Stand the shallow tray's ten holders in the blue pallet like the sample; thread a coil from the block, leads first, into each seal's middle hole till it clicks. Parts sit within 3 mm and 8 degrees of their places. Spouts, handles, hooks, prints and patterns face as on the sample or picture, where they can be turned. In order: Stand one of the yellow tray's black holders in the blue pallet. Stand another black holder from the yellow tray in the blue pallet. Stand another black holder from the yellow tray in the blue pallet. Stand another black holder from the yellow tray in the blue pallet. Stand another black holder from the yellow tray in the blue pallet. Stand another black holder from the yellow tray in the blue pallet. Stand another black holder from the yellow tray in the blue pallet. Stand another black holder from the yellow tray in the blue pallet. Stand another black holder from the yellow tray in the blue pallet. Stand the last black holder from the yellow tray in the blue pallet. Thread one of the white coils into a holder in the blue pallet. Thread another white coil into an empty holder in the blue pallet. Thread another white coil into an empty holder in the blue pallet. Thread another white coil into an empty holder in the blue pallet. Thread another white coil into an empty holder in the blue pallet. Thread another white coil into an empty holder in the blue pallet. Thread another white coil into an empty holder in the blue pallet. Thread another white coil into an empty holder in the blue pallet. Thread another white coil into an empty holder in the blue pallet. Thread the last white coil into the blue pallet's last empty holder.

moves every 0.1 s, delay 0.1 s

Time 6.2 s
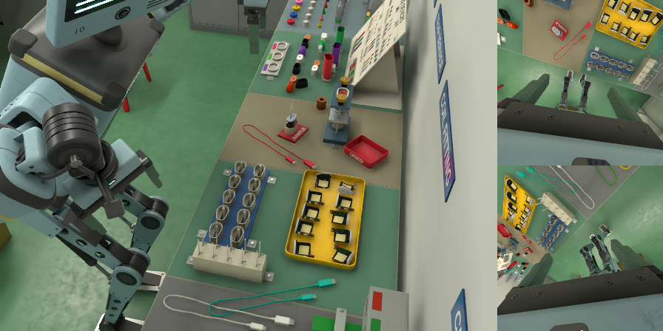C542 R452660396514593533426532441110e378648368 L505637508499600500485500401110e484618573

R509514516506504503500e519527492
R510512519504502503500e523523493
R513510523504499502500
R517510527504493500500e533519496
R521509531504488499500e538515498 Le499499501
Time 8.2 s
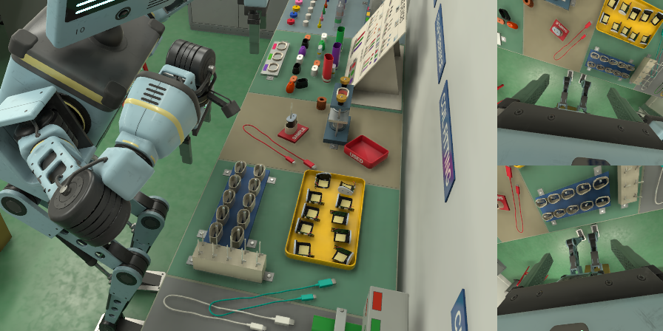C542 R474669456496599515478514403110e442639383 L505637508499600500485500401110e483617573

R500502509493496499500e506483511
R500501507494497499500e505486510
R500501505495497499500e504488509
R499501504496498499500e503491507
R500501503497499499500e501492505
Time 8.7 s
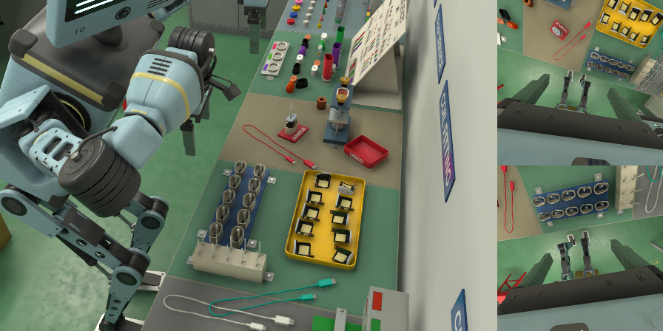C542 R473670460498600503485502401110e445632389 L505637508499600500485500401110e483617573

R500500502498499499500
R500500501
hold
hold
hold
B501500497
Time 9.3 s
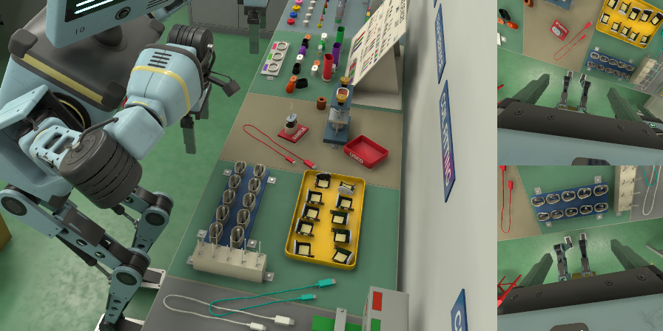C542 R473670460499600500486500401110e445630389 L505637508499600500485500401110e483617573

B503501488
B506501476
B510502464
B513502452
B515502443
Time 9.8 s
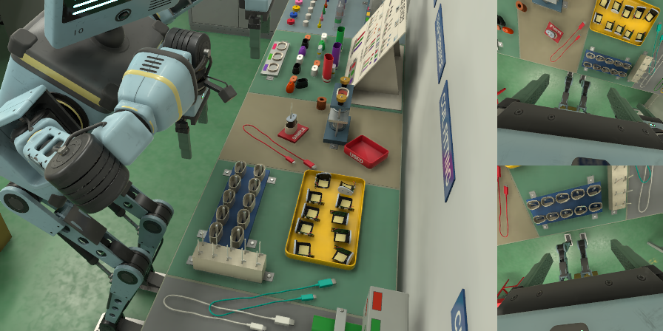C542 R472670453499600500478500402110e435630384 L507637498499600500477500403110e493617562

B517502436
B519503430
B520503426
B520503425
B520502427
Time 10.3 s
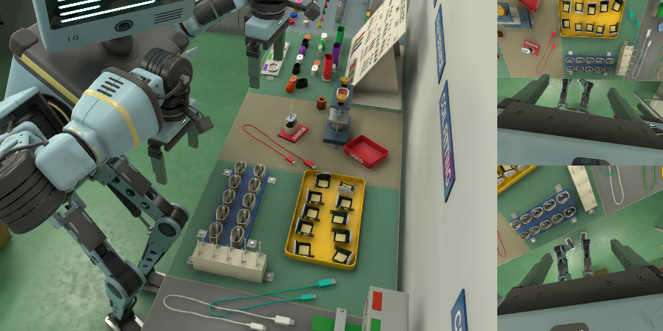C542 R464670432499600500453500412110e409630374 L510637466499600500452500412110e513617531

B519502430
B517502436
B515502443
B512502453
B509502463
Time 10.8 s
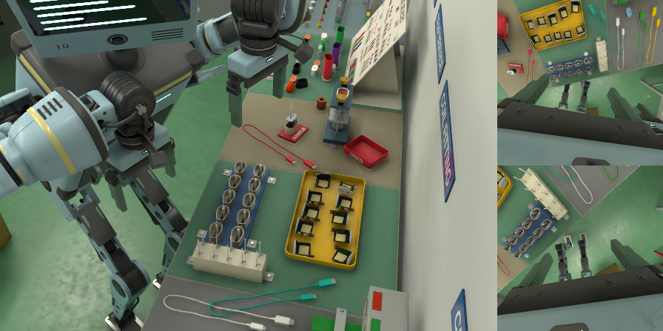C542 R451670414500600501433500426110e385630372 L504637436499600501432500427110e522617500

B507501474
B504501487
hold
hold
hold
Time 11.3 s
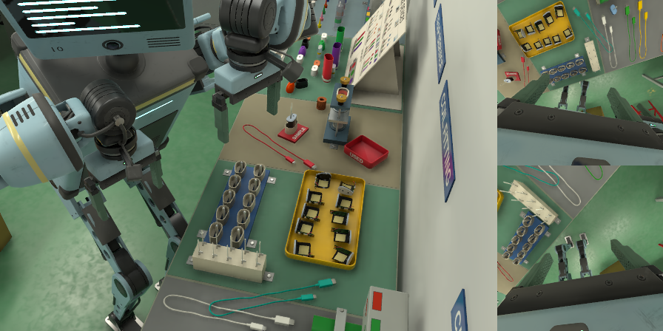C542 R447670410500600501428500430110e380630372 L501637428499600500427500431110e524617493

hold
R500500499
hold
hold
L504509500500495500460
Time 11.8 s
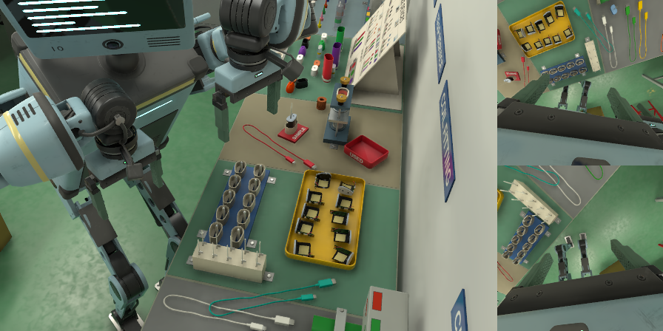C542 R447670411499600501428500430110e380630372 L501637429499600500427500431110e524617493

L508519500500488500460
L512525500500480500460
L512527499500474500460
L512528499500471501460
L513528500500470501460
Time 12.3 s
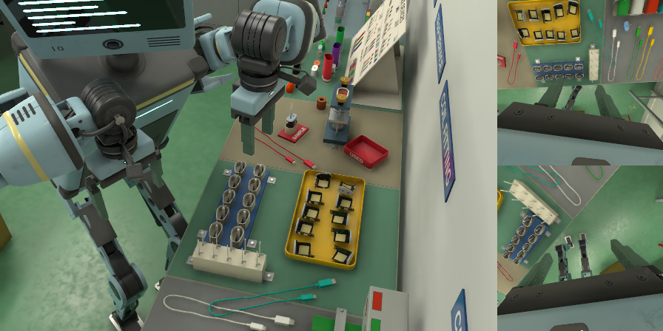C542 R447670410500600501428500430110e380630372 L507650428499600500460500408046e530623497

L513529500500469500469e509506508
L513528499500469500500
L512527500500469500500
L512528500500470500500
L513529500500470501500
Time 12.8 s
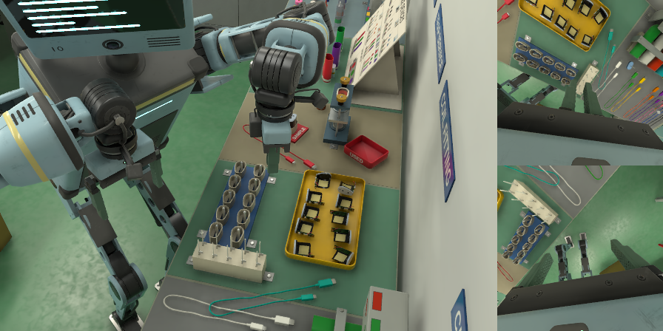C542 R447670410500600501428500430110e380630372 L514666428499600500518500402015e535628500

L513529499500469501500
L513528499501469500500e505506504
L512528500501470500500e504504504
L512528500500470500500
L512528500500469500500
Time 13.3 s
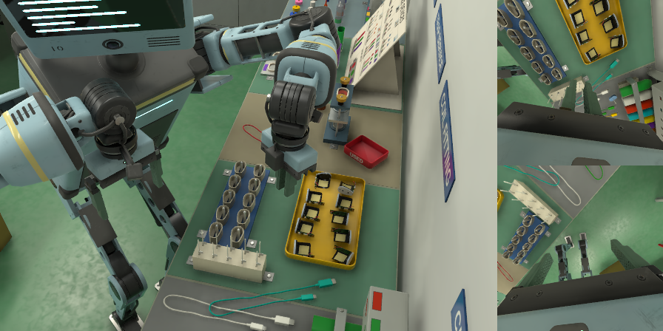C542 R447670410500600501428500430110e380630372 L521682428498600501570502428015e538632503

L512528499500469500500
L511529499500470500500
L510530500500470500500
L509529500501471500500
L506529500501479500500
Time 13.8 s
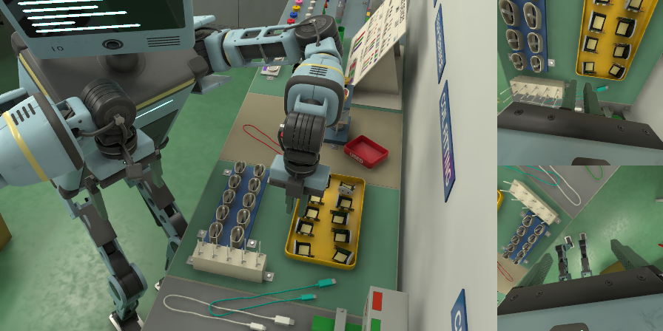C542 R447670410500600501428500430110e380630372 L527698427498600501598503479015e541638503

L503528500500487500500e502508499
L501521500
L500513500500498500500
L500507500
L500504500
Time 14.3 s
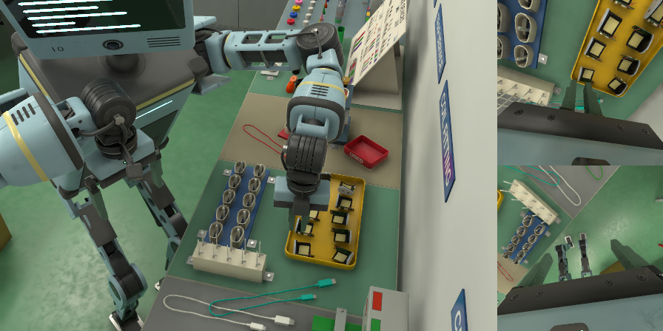C542 R447670410500600501428500430110e380630372 L527709427497600501600503491015e542642502

L500502500
hold
hold
L500512499
L501523497500500501500
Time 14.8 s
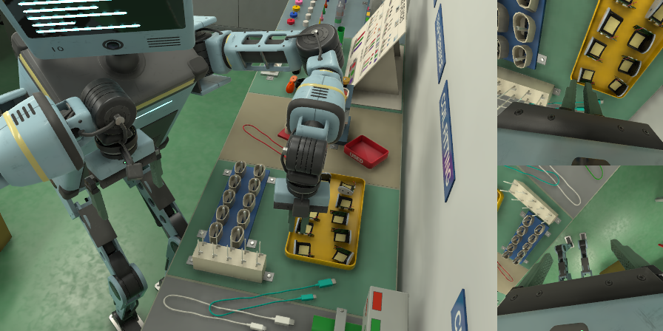C542 R447670411500600501428500430110e380630372 L527711427497600501600503491015e542643502

L501528497
L500526498500500501500
L499520500
L500514500
L500509500
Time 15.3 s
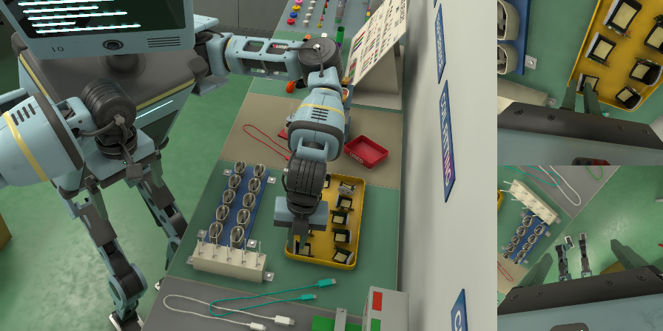C542 R447670410500600501428500430110e380630372 L527723426496600501600504491015e542650500

L500506500500500500485
hold
hold
hold
R501501499 L500499500
R504503496501496498500 L500494500
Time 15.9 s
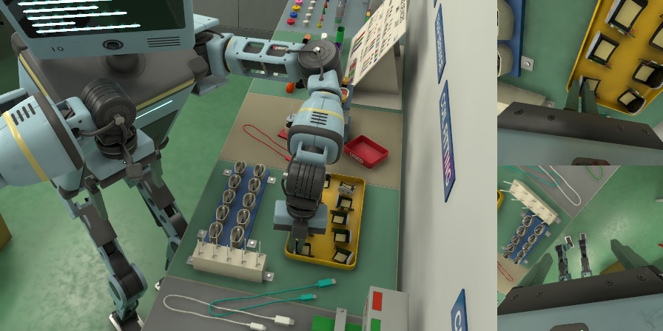C542 R447670410500600501428500430110e381631372 L527725426496600501600504491007e542651499

R509505493502491496500 L500486500499499500500
R514506491503485493500 L499476499497497503500
R519506490504479489460 L498468498495493506500e503486513
R523505492504476487460 L492464497492488510500
R525502495503474485460 L486463496489484514500
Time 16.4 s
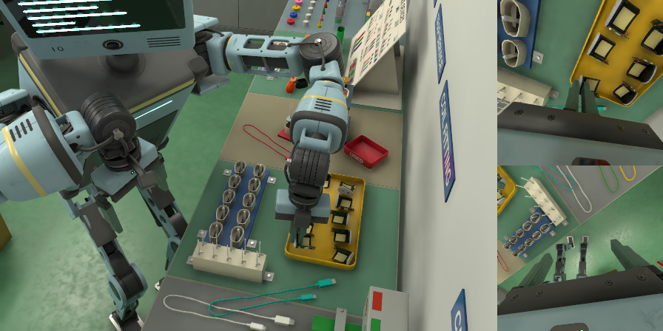C542 R454673406511599508450513414098e380638369 L527713426490599494599510499007e544645505

R527498499501474484462 L480466496488483516500
R527494503500475484500e504508498 L475468495488484517500
R525492507499475484500 L471470495490484518500
R524490510498475483500 L469471495491484520500
R524489511497476481500 L468472496491485521500
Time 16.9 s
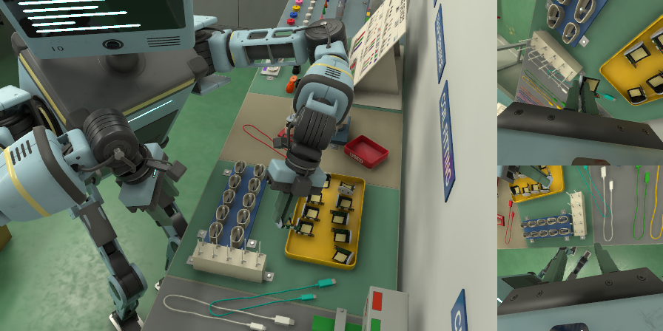C542 R468671408533592521503521402052e382645368 L514695423466588467588542524007e548645518

R524490511496477481500 L469473496492486521500e504502517
R524491512495477481500 L471474496493488520500
R524493512495479481500 L473475496494489518500
R523497511496485485500 L479480498496492513500
R520501510497491491500 L484486499497496508500
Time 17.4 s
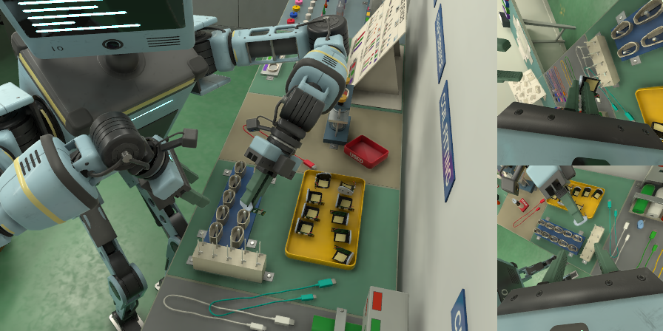C542 R482666415552579533548505412052e388651367 L498680421448567447559573534007e549646524

R515505508498496496500 L489491499
R509506505e506500501 L493494499
R504505502e501499500 L496496499
R502503501 L498498500
L499499500
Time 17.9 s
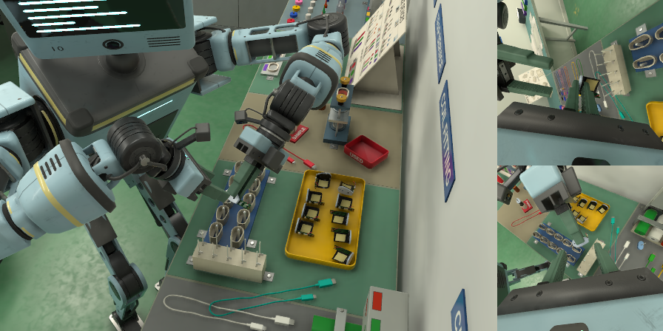C542 R488668418554577534553500415052e392652367 L493676421446563444555576534007e549644524

R501502500
hold
R500500500
hold
hold
R505509504
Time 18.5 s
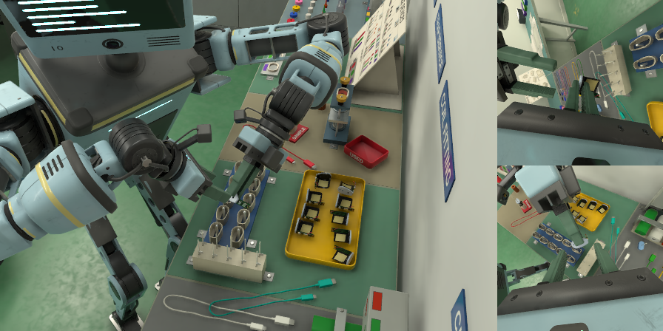C542 R488669418554577534553500415052e392652367 L493676421446563444555576534007e549644524

R511518507
R512520508
R511517507
R508513506
R506508504
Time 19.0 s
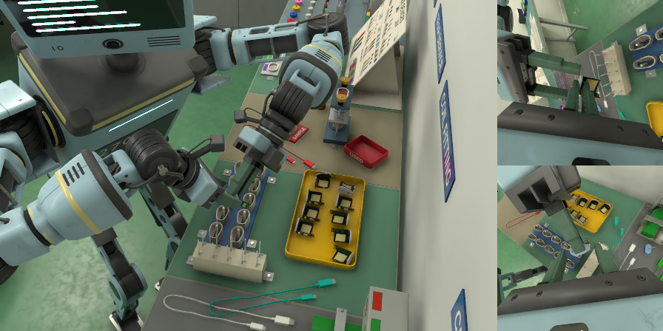C542 R493678422554577534553500415052e397656368 L493676421446563444555576534007e549644524

R504505502
R502503501500500500481
hold
R500501500
hold
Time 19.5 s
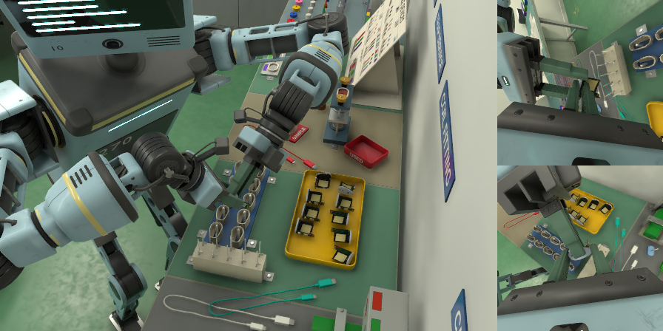C542 R495679422555577534553500415040e398657368 L493676421446563444555576534007e549644524

R500500500 L500500500500500500510
hold
hold
hold
R500501500 L501499501
R496505497 L506494506
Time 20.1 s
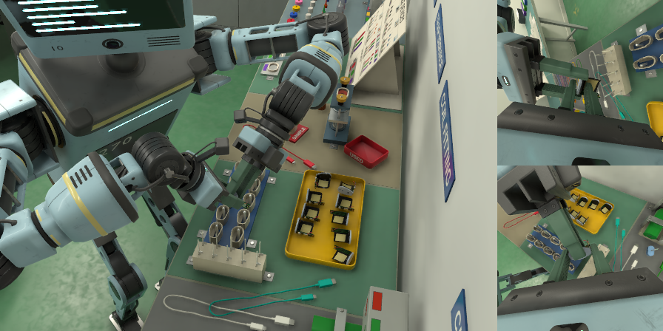C542 R494680422554577534553500415040e398657368 L493676421446563444555576534017e549644524

R493510495500501501500 L513490511500501499500
R495512500500504505500e499496500 L525496513501503494500
R499512509500507510500 L536506513503507487497
R502510517500511515500 L544516511505510481500
R503510520500515519500 L547524509506513478500
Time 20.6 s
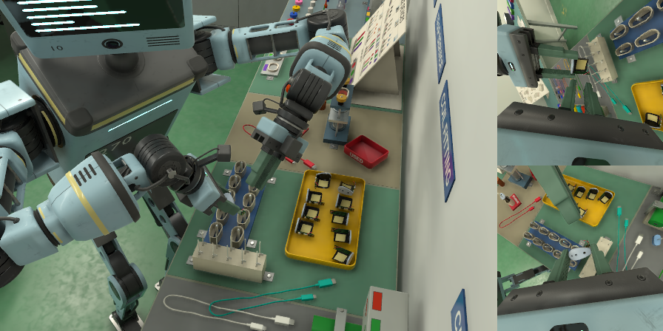C542 R493685425547584529543507410040e402654370 L508677427454574452570564531014e550644529

R504509522499517520500 L548527508507515477500
R505508523498517519500 L548528508508515478500e498497490
R505507522496518518500 L548527508508516479500e497495487
R504507522495518518500 L549526508509517479500
R504509522495519517500 L549526508511517480500
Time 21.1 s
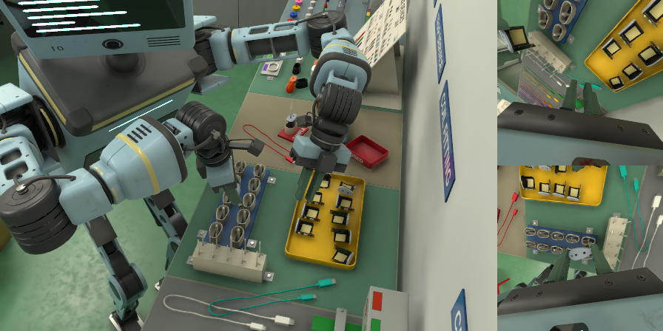C542 R495690437520597512507510401040e424643382 L535691432477594475596526511014e549643523

R504512520494519516500 L547527508512518481500
R504516518494516513500e529492529 L544530508512518482500
R503519516495513510500 L539532507512517484500
R502519512497508506500 L527530504509512490500
R502517507 L514526502504505495500
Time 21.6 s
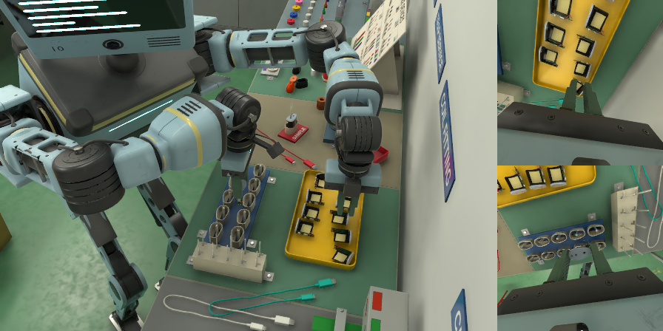C542 R497699447499600499478499402040e438641396 L557708436501600499599499483014e547647513

R501513503 L505520500
R501509502 L501513500500501499500
R500505501 L500507500
R500503500 L500504500
L500502500
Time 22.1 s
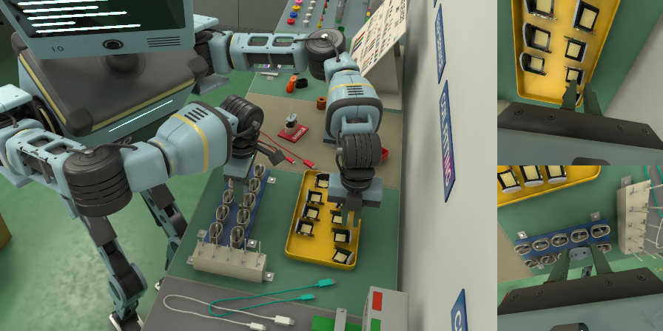C542 R497703448500600499478499402040e439643396 L558714436503600499598497481014e547650512

R500501499
hold
L500500500
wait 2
R500505500 L501506500
R501511501 L502512500
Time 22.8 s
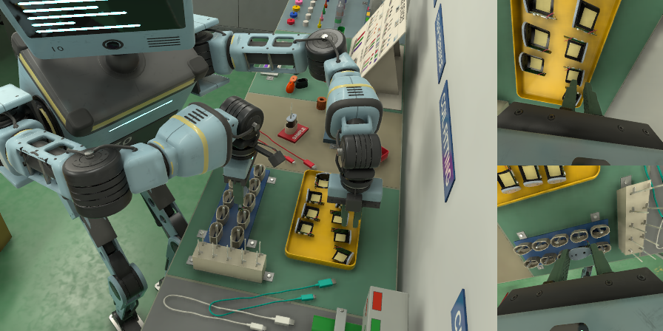C542 R497705447500600499478499402040e439644396 L559716436503600499598497482014e547650512

R501520501500501500500 L502515499
R501525500500502500500 L501515499
R501523500e502509499 L500513500e501503499
R501518500e501506499 L500509500e500500500
R500513500e500507498 L500507500
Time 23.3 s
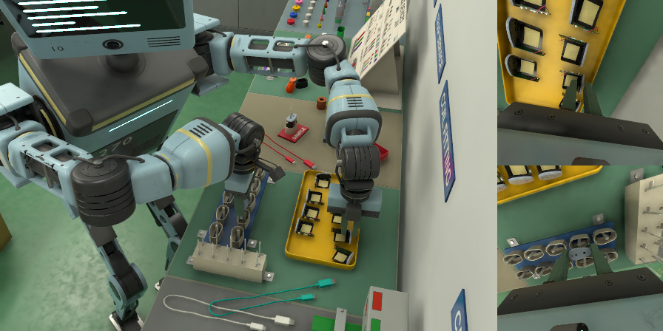C542 R498716448500600499477499403040e441649396 L559722435503600499598497482014e548653511

R499511500e500505499 L500506500
R500507500 L500504500
R500505499500501500510 L500503500499500500486
R499503499500501500505
R499501499500500500500
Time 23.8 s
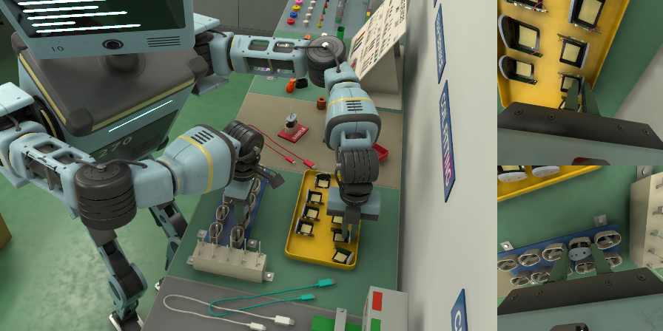C542 R497719447500600499476499403049e441651396 L559725436503600499598497482007e548654511

R500500500
R500499500 L500499500
R500495500 L500492500
R500489500 L499482500500501501500
R500482501501498498500 L497472499498508502500
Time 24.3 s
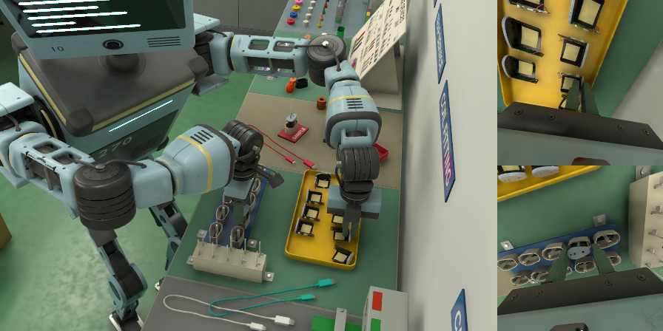C542 R497717447500600499476499403045e441650396 L559721435502600498598498481006e548653512

R501475500502495496507 L494466498496517504500
R501468498504491493500 L488467496493524505500
R500465496506486489500e479488482 L483472495492528506500
R497465491506484487500 L478477494491529505500
R495466486505483486500 L474480494489528504500
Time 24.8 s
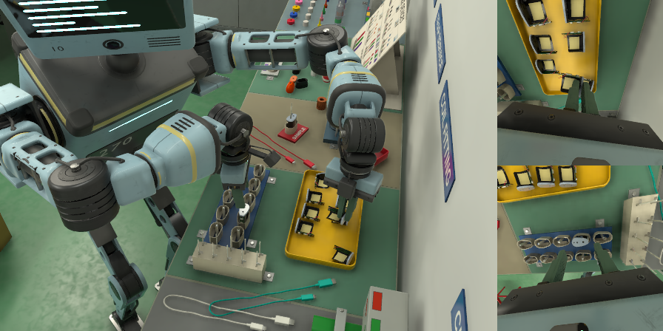C542 R497700445515598509497510401052e431645388 L551704433490599487580500440006e549649517

R494469482504484485500 L472483493488528504500e502499510
R492472480503484485500 L471486493488529503500
R491474477503484485500 L470487492487528502500
R491475476502485485500 L470487493486528501500
R490475476501486484500e462507482 L470487493485527500500
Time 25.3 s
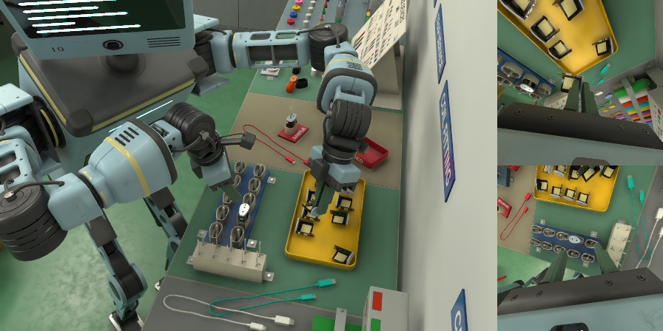C542 R493684434538590523530512405052e411647374 L535696430475593472538483409006e550651522

R490475476501486484500e462509484 L470487493484526499500
R491475476500486484500e463512486 L470486493483526499500
R492477478499488485500e467511489 L470486493483526498500
R493483482500493490500e478507494 L470487493482525497500
R496488485500497495500 L470485493480524496500
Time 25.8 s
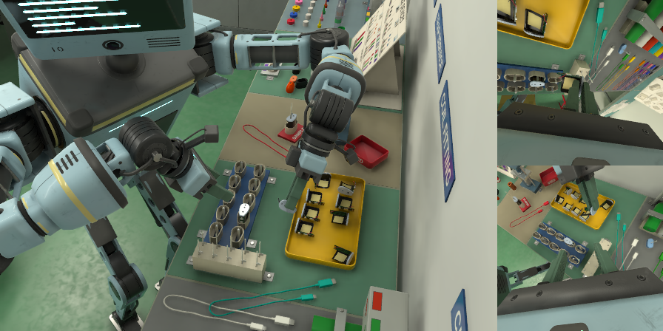C542 R488672422554577534552501415052e393652368 L519688426461582458491452413006e551655524

R501497490 L471487494480523495500
R505503496 L471486493480523495500
R505505500 L471486493479522494500
R503504501 L471486493479520494500
R502503501 L473486495482516495500
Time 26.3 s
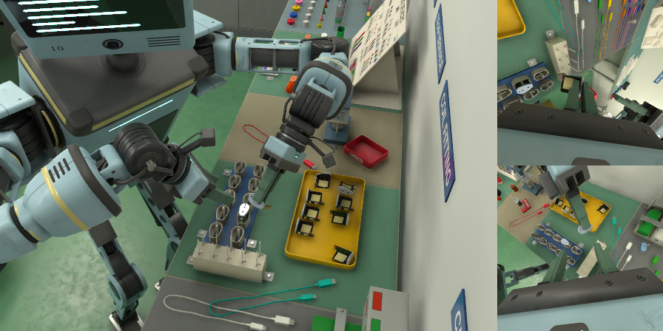C542 R490672419555576534553500415052e393653367 L501680422449567447451426454006e551660523

R501502501 L476488495486512496500
L482492496492507497500e499499494
L487495497e499494495
L492496499
L496498500
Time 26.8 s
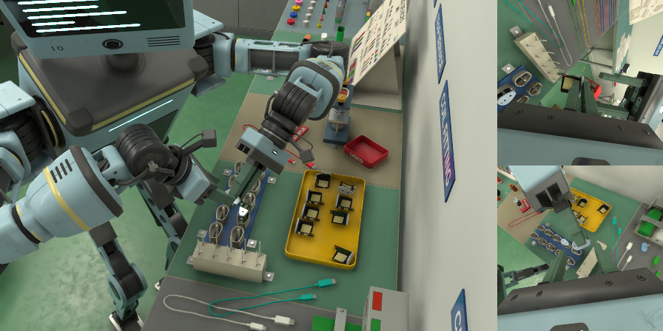C542 R490673419555576534553500415052e393654367 L493676421446564444445424466006e551660521

L499499500
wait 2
L499500500
hold
L500500500
R501502501
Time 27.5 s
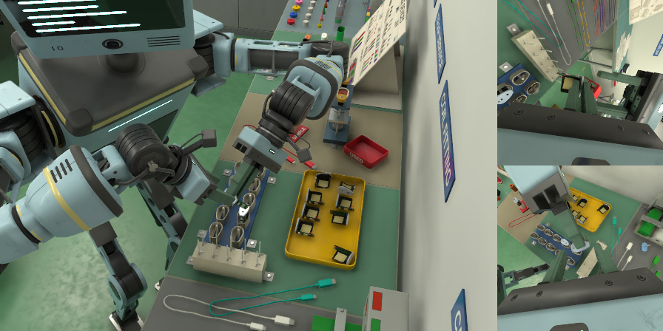C542 R490673419555576534553500415052e393654367 L493676420446564445445424465006e551660520

R505507503500499501500
R508512505500498502500
R508513504
R507511504500499501500
R505508503
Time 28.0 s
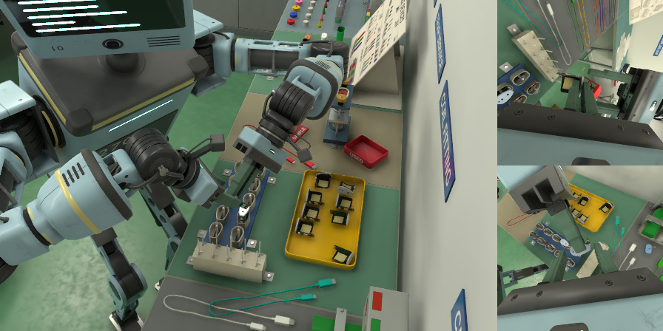C542 R493677421552577535555501416052e398656368 L493676420446564445445424465006e551660520

R503505502
R502503502
R502502501500500500482
hold
hold
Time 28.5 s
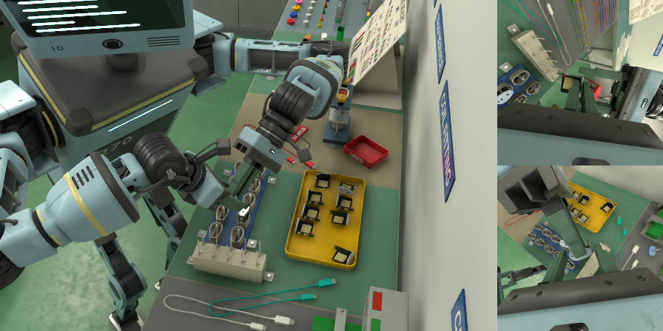C542 R494680422552578535555501416045e399657368 L493676420446564444445424465006e551660520

R500500500
L500500500500500500511
R500500500500500500493
R500500500500500500504
hold
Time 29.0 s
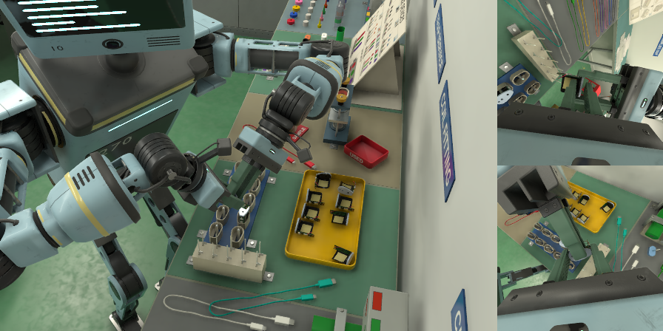C542 R494680422552578535555501416040e399657368 L493676420446564444445424465017e551660520

R499501500 L501499501
R495506497500501501500 L506494506
R491511496500503503500 L513490512501500500500
R489514502500507508500 L522499515509497498500
R488514511499511515500e511486504 L528513515518494495529
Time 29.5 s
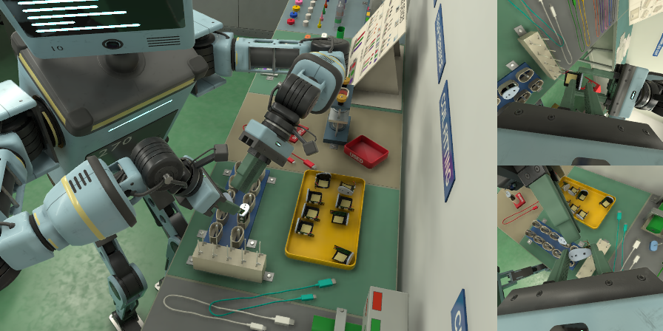C542 R491684422549581533550504414040e397657368 L499674425448567447445426460017e551658524

R489513517499515519500e521478508 L530524514524491493500
R490512521498518520500e526476512 L531530513526490491500
R490513522497519520500 L532532512527488489500
R491515521497520520500 L532533512527487488500e494485482
R492518517495521519500 L532531512525486486500
